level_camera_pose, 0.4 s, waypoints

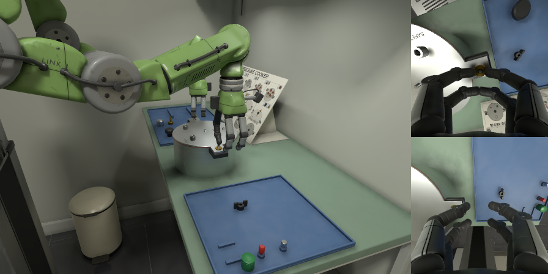R 63 298 628, -1 100 0, 31 0 -95, 32, tips 18 -24 146, 18 24 146, -18 23 147, -18 -24 146. L -28 332 942, 0 100 0, 0 0 100, 14, tips 19 16 131, 18 -14 131, -18 -6 130, -18 6 130. Base. Camera 465, 0 41 91, 100 1 0
R516574407499600500531500405032t500500500i500500500m500500500r500500500 L493583485500600500500500600014t500500500i500500500m500500500r500500500 B500500500

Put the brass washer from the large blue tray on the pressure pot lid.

L493585485500600500500500600001t500495498i500507497m500504498r500496498
